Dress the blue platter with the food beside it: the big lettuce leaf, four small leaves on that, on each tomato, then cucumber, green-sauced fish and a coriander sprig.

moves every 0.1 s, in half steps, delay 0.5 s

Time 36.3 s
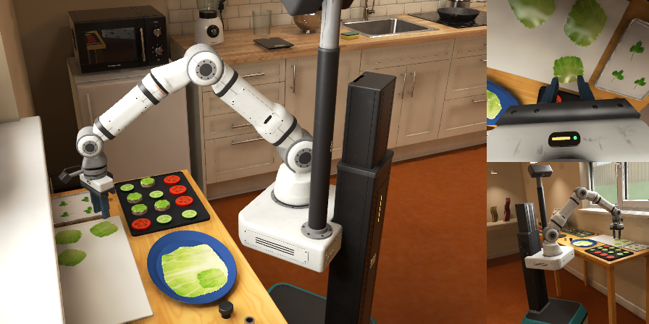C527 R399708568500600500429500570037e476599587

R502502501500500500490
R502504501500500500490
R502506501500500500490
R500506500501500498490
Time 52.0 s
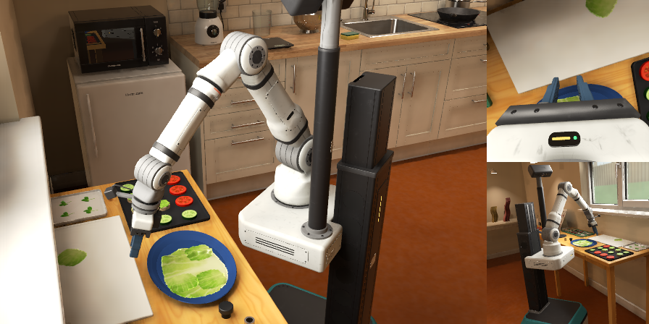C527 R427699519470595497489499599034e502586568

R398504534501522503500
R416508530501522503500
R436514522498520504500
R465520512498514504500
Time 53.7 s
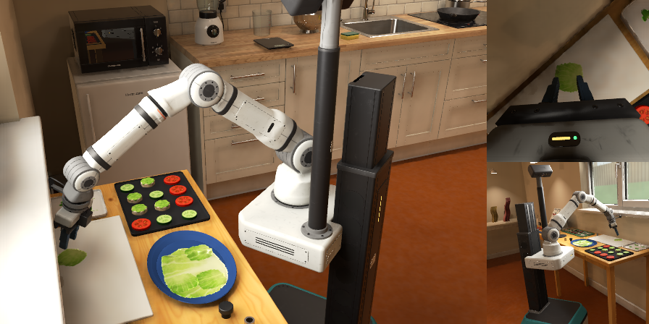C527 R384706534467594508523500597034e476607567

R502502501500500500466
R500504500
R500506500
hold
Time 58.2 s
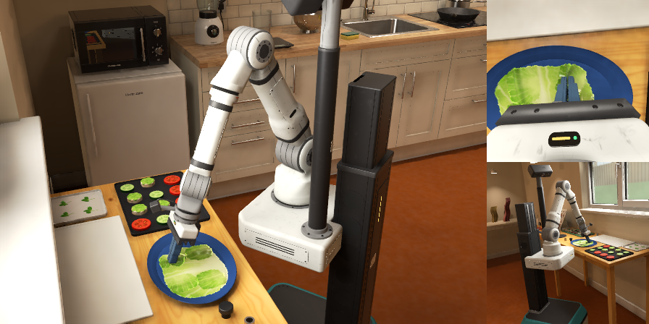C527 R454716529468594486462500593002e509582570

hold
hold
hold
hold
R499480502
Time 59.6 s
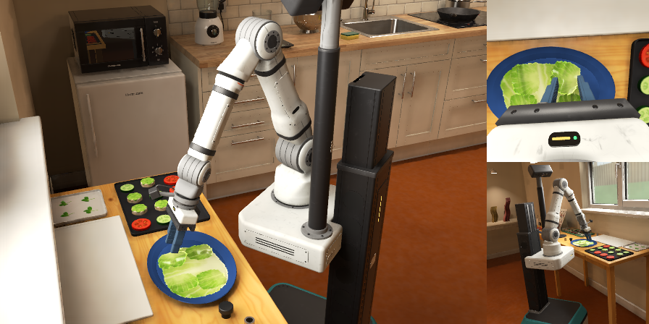C527 R454704537471595487457499590037e517575582

R500500607510480489500
R500500607510480489500
R500500607509480491500
R502500608509480491500
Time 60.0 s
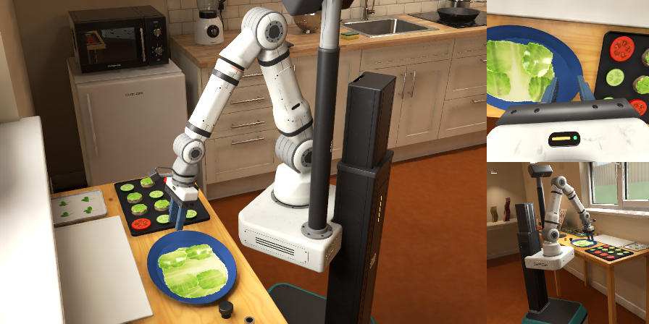C527 R454703558480597488445499584041e518573592

R501502606510480489500
R500504598510480489500
R500510580512480490500
R501518561511482492500
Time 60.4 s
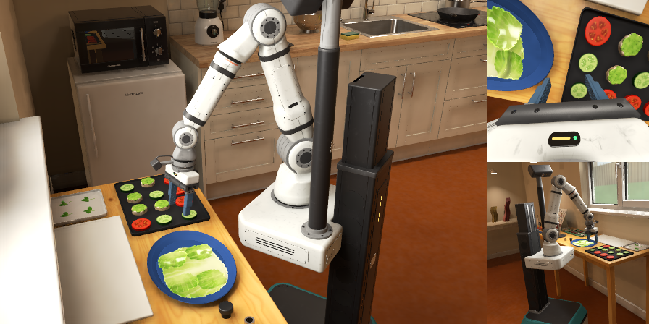C527 R454703580488599491434499575071e518572599

R498522535508486493500
R497518514
R498510504503496499500
hold
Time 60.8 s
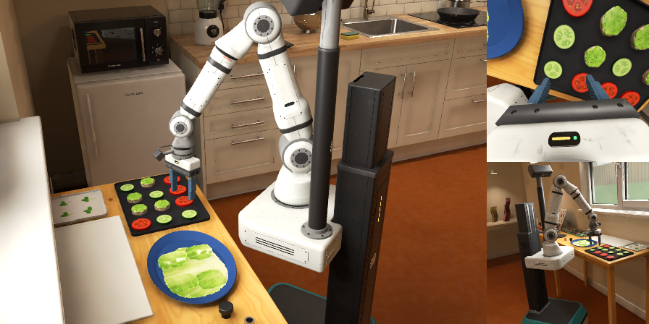C527 R455704601496600495424500565071e516573604

hold
R497516505
R496532509
R496544509
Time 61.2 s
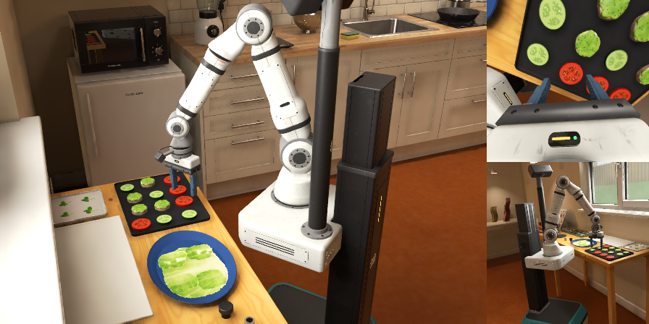C527 R455708607500600499419501559071e511575605

R497540505
R499530502
R499518502
R500508500
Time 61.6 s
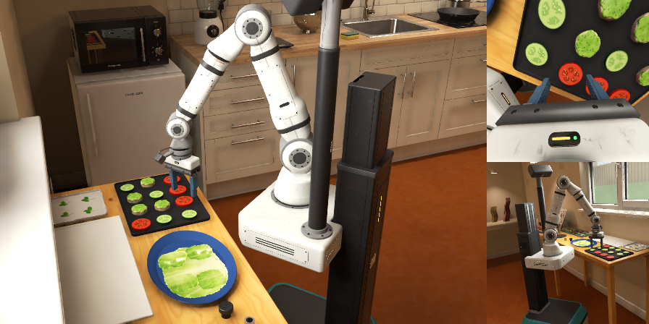C527 R454710608500600500419500558071e508576606

hold
R500500500
R500500500500500500480
hold
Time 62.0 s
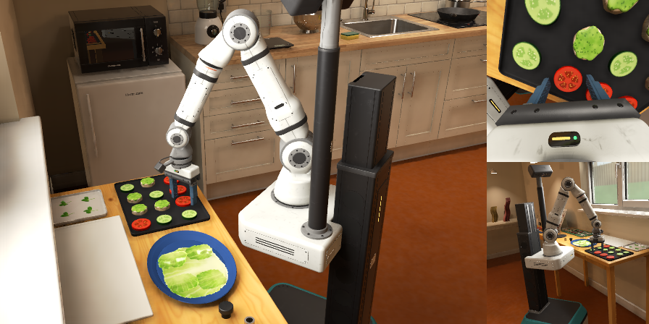C527 R454717609500600500419500558071e501579606

hold
hold
hold
hold
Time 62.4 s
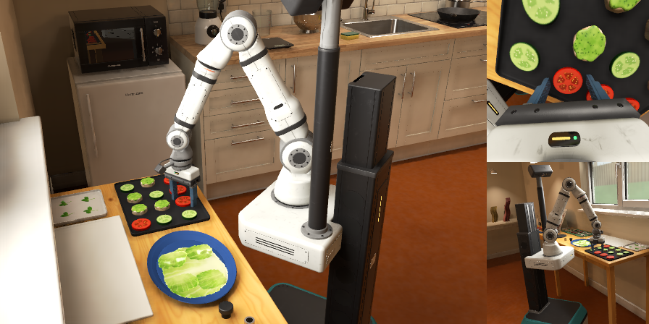C527 R454718609500600500419500558071e501579606

R500496500
R500484500
R500470500
R500464500
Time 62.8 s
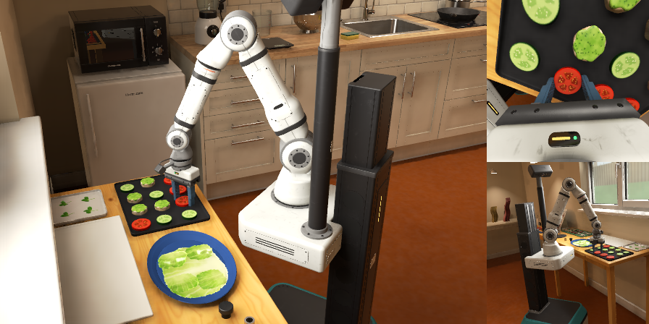C527 R454718609500600500419500558052e501579606

R500466500
R499476502
R500484500
R500492500
hold
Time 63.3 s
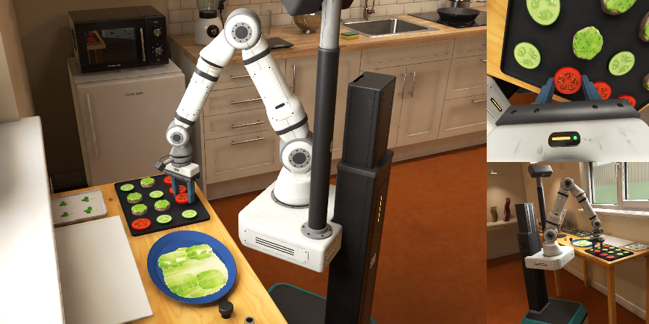C527 R454713609500600500419500558052e506577606

hold
hold
R506490479
R514480453
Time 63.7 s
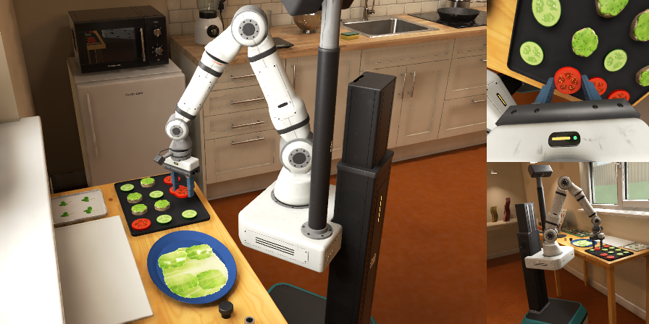C527 R454709609500600500419500558052e509575606

R521474426
R527478410
R529484401
R531490397
R529496396
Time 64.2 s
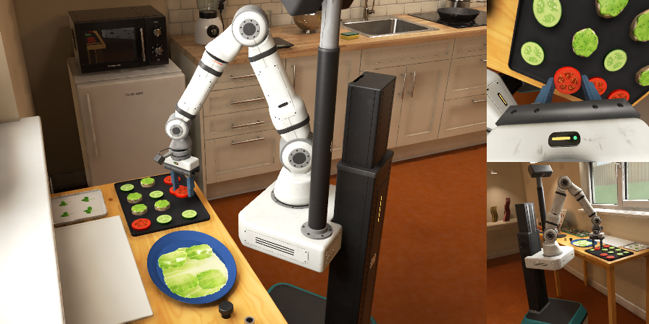C527 R454708606500600500419500558052e512574604

R529500396
R529500396
R529500396
R529500396
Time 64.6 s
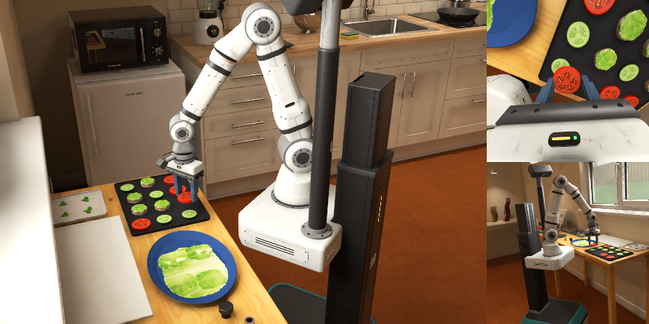C527 R460704588500600500419500558052e518572598

R529500396500500500500
R529500396
R529500396
R527502395
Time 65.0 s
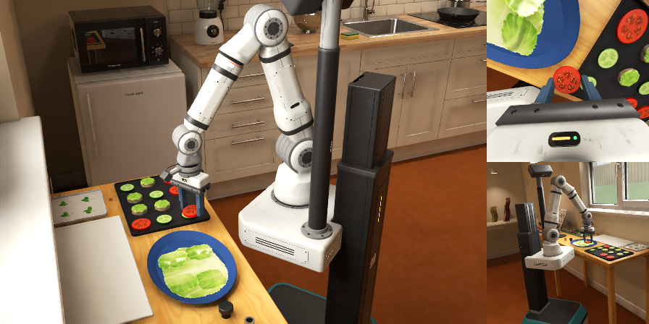C527 R466704566500600500419500558052e520573591

R527500395
R530502394
R529506396
R525524410
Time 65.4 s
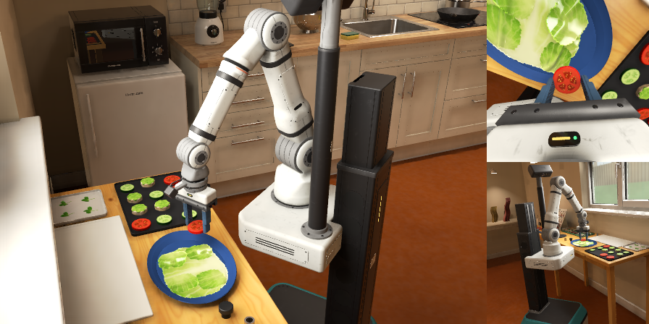C527 R472704545500600501419499558052e520574582

R519542427
R512552454
R506552479
R503538495
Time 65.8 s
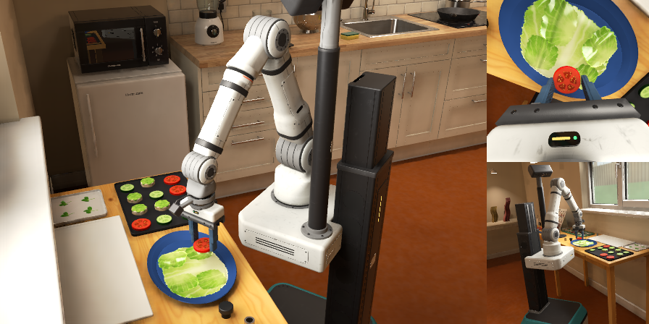C527 R479704523500600500419500558052e519578571

R500524500
hold
hold
hold
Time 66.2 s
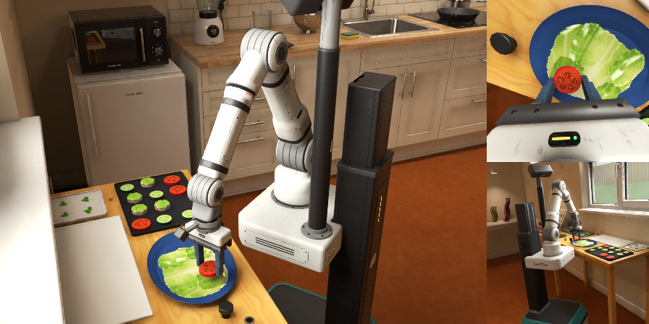C527 R482712510500600500419500558052e516583560

R500500500500500500513
hold
hold
hold
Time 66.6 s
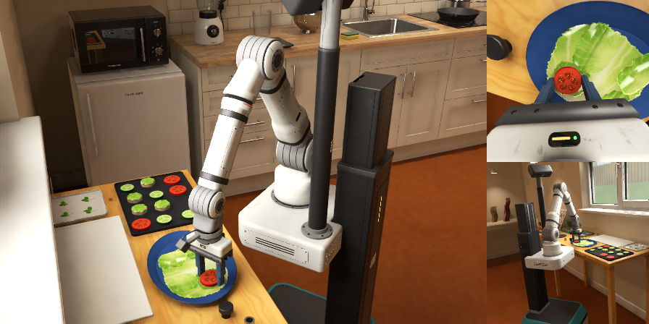C527 R482717510500600500419500558052e515585558

hold
hold
R500476500
R499452506500502500500
R490436533499506502500
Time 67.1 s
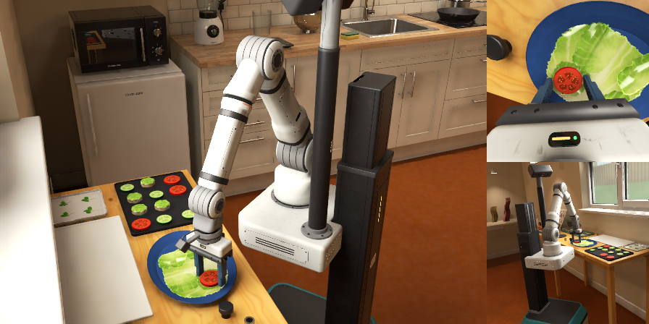C527 R482717510500600500419500558065e515585558

R480438562500512500506
R472458589500520500500
R469482603500528500500
R467498611500532500500
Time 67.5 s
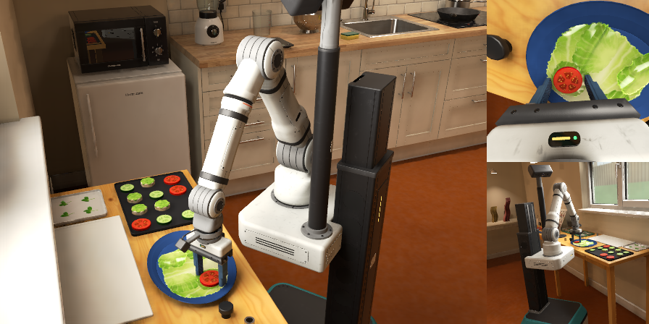C527 R482714510500600500419500558065e517583561

R467500611502532501500
R466500613503532499500
R467500611503532499500
R464500612500532500500
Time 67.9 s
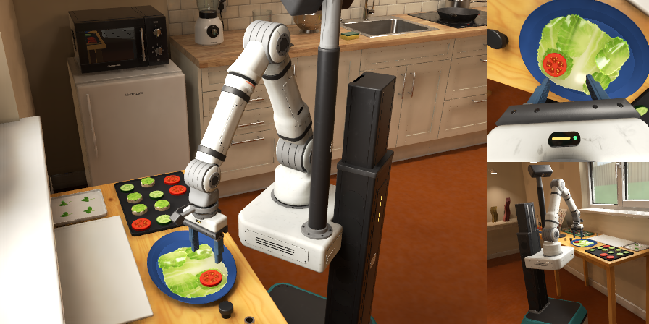C527 R477703527500600499427500569071e520576575

R466502613502532501500
R466500613502532501500
R465500610502532501500
R465500610502532501500
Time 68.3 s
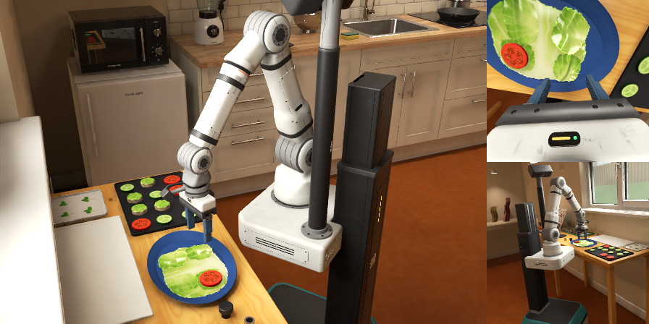C527 R471703547500600499443501582071e519574585

R464502612502532501500
R464502612502532501500
R464500612503532499500
R464500612503530499500
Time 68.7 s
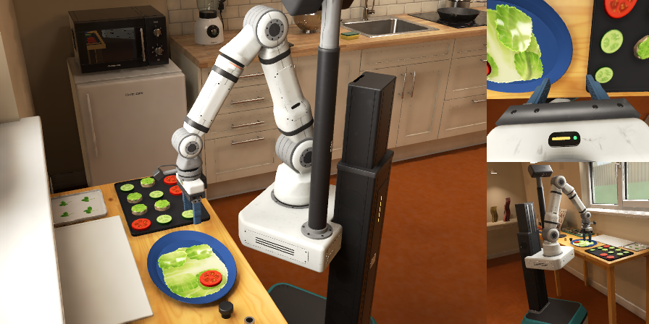C527 R464703570500600499463501593071e519572594

R464500612502530501500
R466502608502532501500
R467504602502532501500
R472510584502532501500
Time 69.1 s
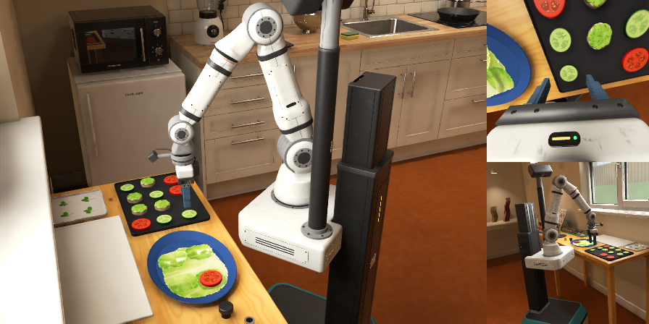C527 R457703593500600499485501599071e516573601

R480516564503530499500
R487520536503518499500
R493520514
R498512504
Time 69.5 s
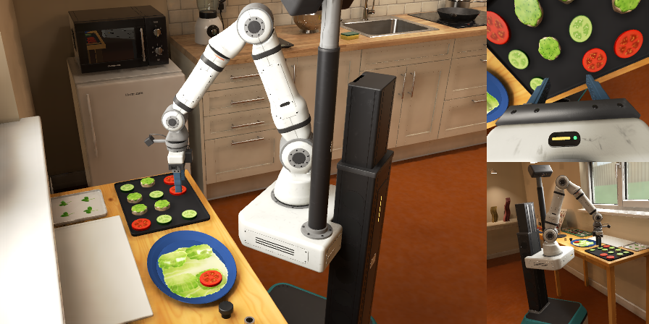C527 R449703618500600499510501600071e510575609

hold
hold
R500500500
R500504500
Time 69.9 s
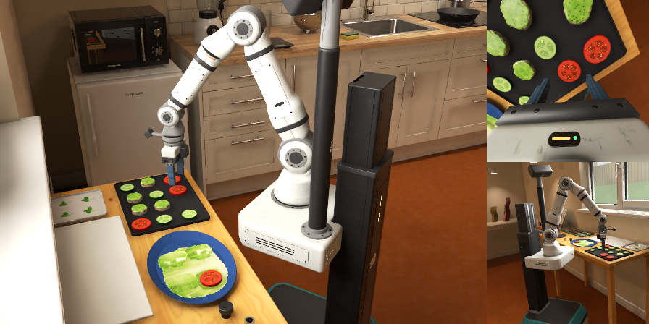C527 R446707627500600500523500597071e505577613

R502516501
R502532501
R502540501
R500540500
R500530500
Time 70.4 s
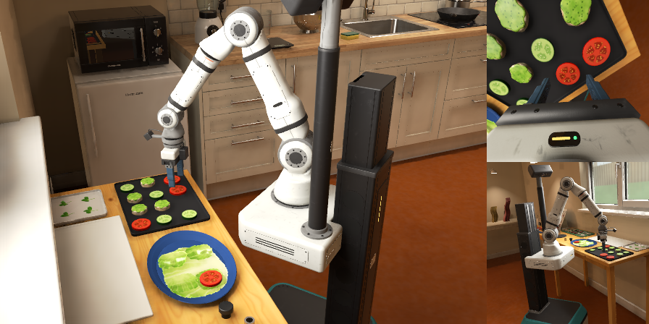C527 R446708627500600500523500597071e504578614

R500518500
R500508500
hold
hold
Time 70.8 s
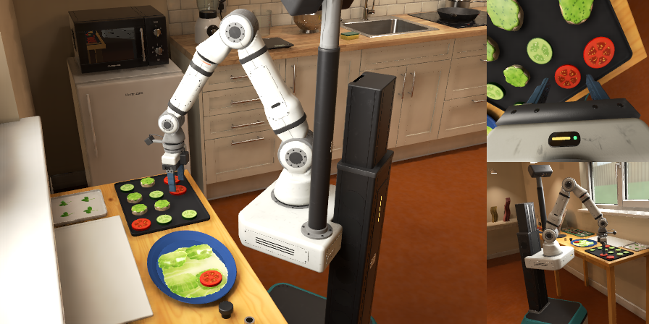C527 R446714628500600500523500597071e499581615

R500498500500500500480
hold
hold
hold
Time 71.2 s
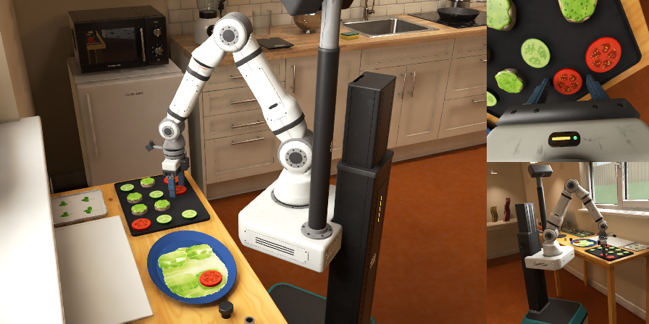C527 R446718628500600500523500597071e497582615

hold
hold
R500498500
R500486500
R500470500
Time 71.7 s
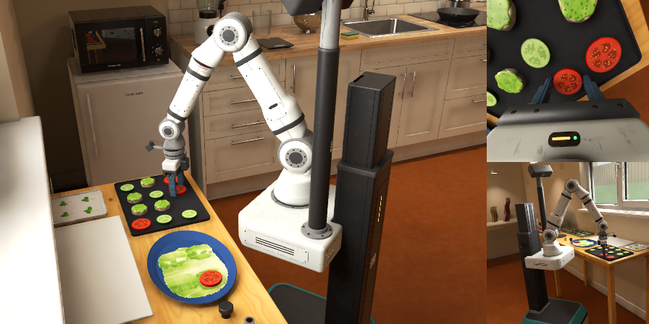C527 R446718628500600500523500597053e497582615

R500464500
R500466500
R500476500
R500482500
hold
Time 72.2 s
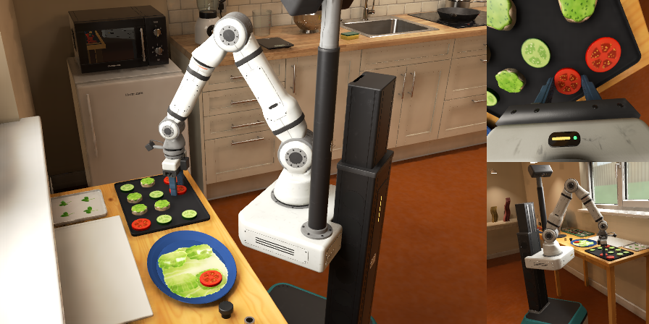C527 R446716628500600500523500597052e499580615

R500496500
hold
hold
R504490478
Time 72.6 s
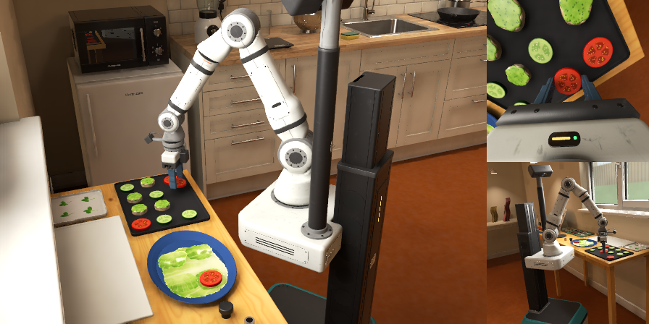C527 R446710627500600500523500597052e503578614

R507480450
R511474419
R516478401
R517486390
R516492387
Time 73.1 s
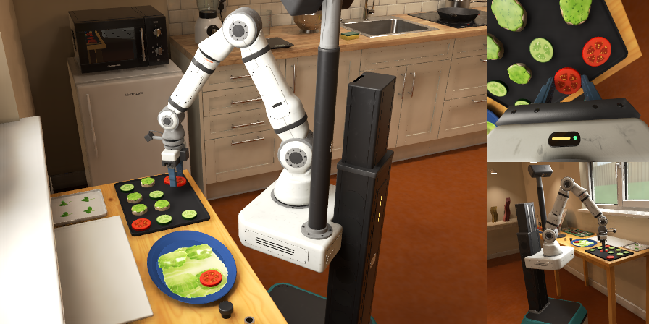C527 R446709626500600500523500597052e504578613

R516498387
R516498387
R516500387
R516500387
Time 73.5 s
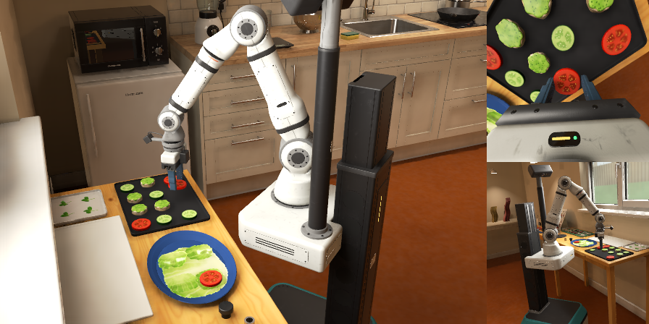C527 R449704610500600501523500597052e510575605

R517500385
R517500385
R517500385
R514500386
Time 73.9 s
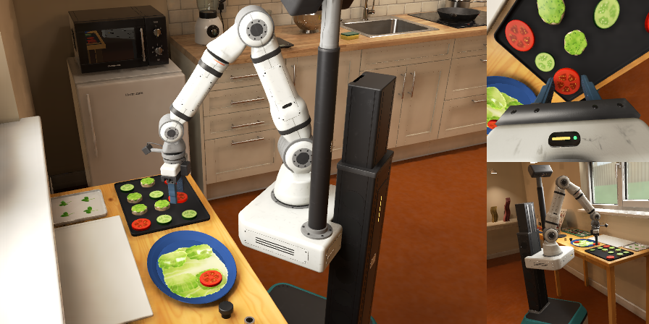C527 R452704586500600501523499597052e512574596

R514500386499502502500
R514500386
R515500385
R515500385
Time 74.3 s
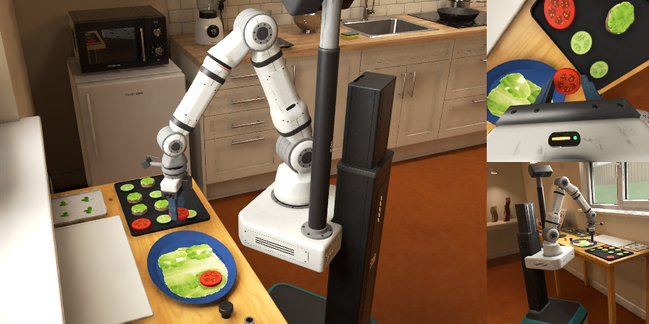C527 R456704563500600500523500597052e512576587

R515502385
R515506389
R514522400
R511540416
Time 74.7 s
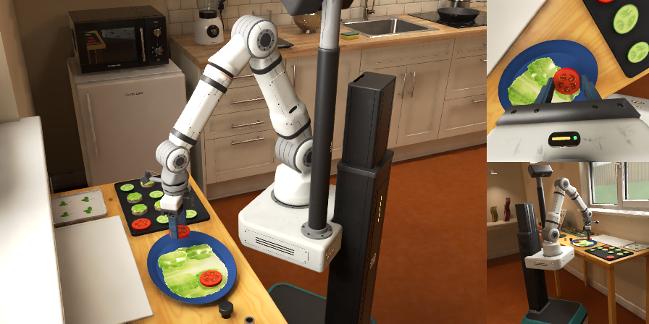C527 R459704539499600501524500597052e511578577

R506552447
R501552476
R501540494
R501524498
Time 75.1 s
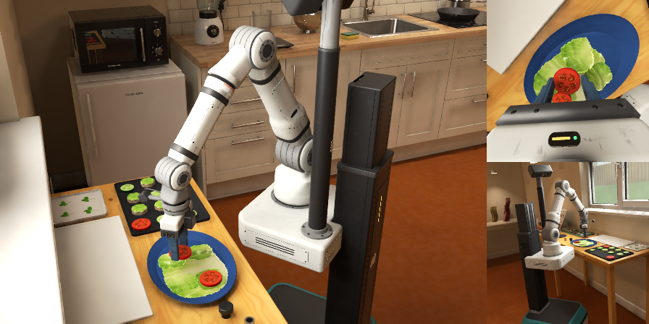C527 R462704516500600500524500597052e510584565

R500510500
hold
hold
hold
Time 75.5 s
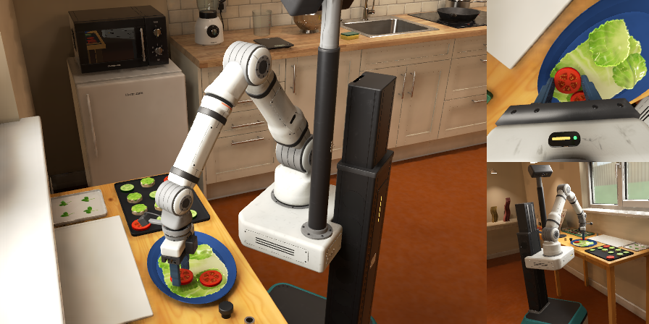C527 R463714507500600500524500597052e506590557

R500500500500500500513
hold
hold
hold
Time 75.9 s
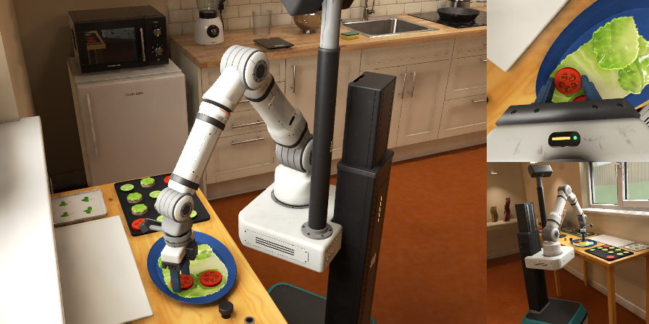C527 R463717507500600500524500597052e505590556

hold
hold
R500478500
R499454506
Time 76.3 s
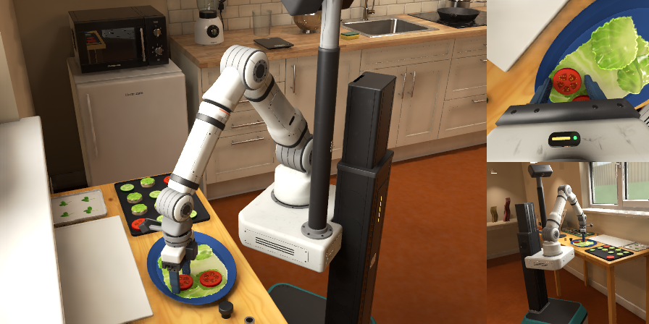C527 R463717507500600500524500597065e505590556

R496436531
R490438560500500500506
R484458586
R482480603501502498500
R481496609501504498500
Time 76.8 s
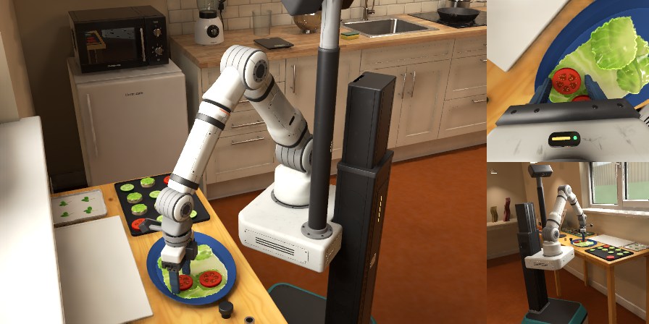C527 R463712507500600500524500597065e507588558

R482500612
R482500612502504501500
R481500611
R481500609502504501500
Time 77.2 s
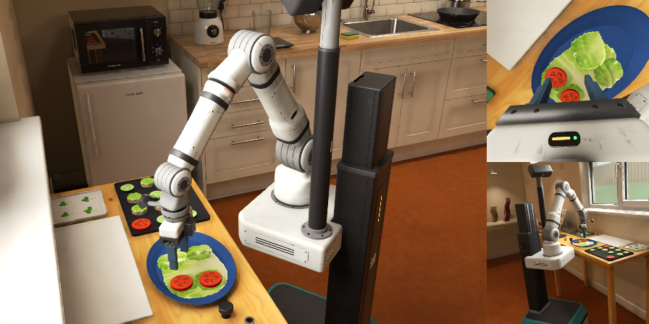C527 R461703523500600499524501597071e510581570

R481500609
R481500611500504500500
R481500611
R481500611500504500500
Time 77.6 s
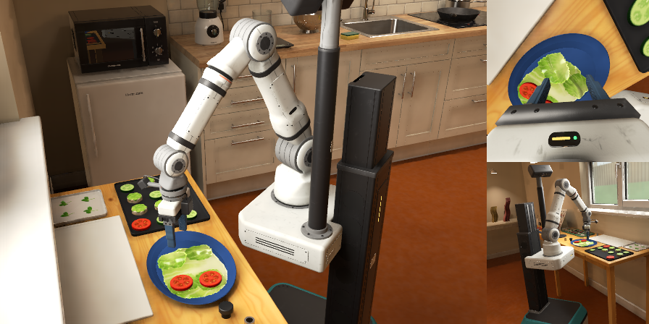C527 R457703543500600500527500596071e511577581

R481500609
R481500611503504499500
R479500610
R479500610502504501500
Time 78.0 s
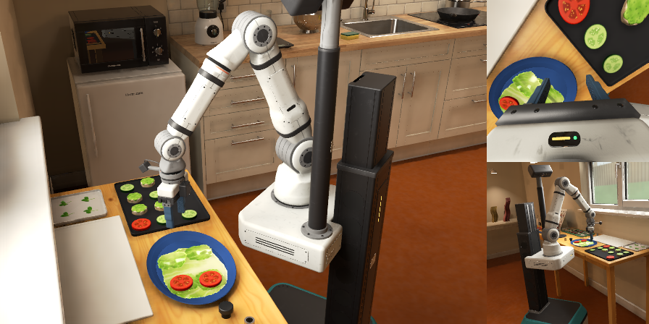C527 R453703566500600499529501596071e511575591

R479500610
R481500611502504501500
R478500612
R478500612503502499500
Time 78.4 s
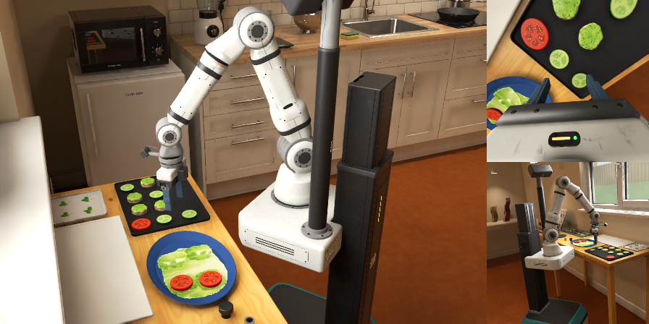C527 R449703589500600499531501595071e510575600

R479500610503504499500
R481502606
R481504600500504500500
R482510585
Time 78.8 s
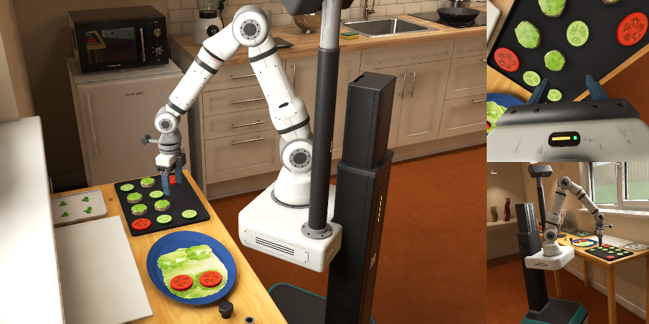C527 R445703612500600499534501594071e508576608

R487516563
R492520534502502501500
R497518514
R498510504
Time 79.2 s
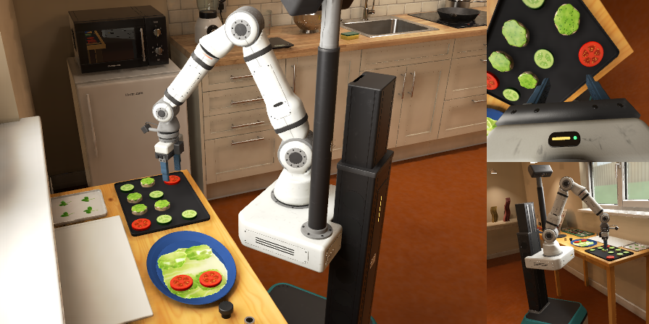C527 R441703634500600500535500593071e504578617

hold
hold
hold
R500516500
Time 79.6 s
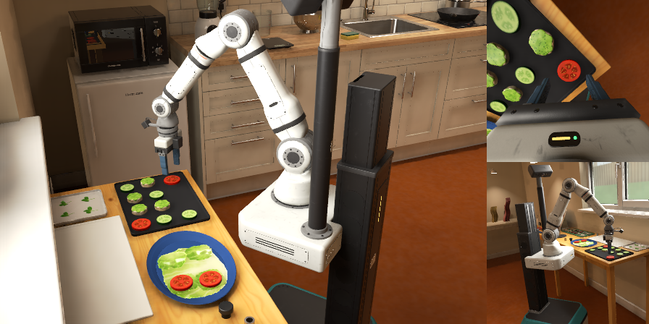C527 R439707645500600500537501593071e500581622

R500534500
R500544500
R500540500
R500530500
R500518500
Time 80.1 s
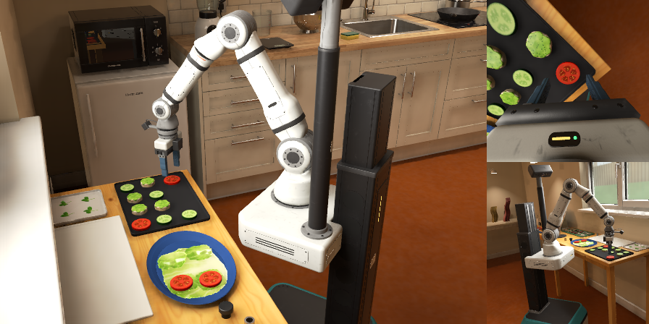C527 R439709646500600500537500593071e499582622

hold
hold
R500500500500500500480
hold
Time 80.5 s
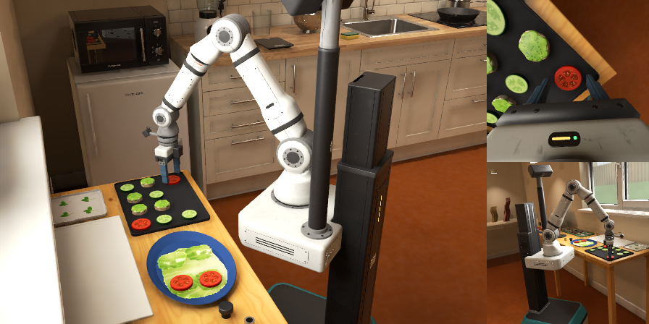C527 R439716646500600500537500593071e494585624

hold
hold
hold
R500498500500500500497
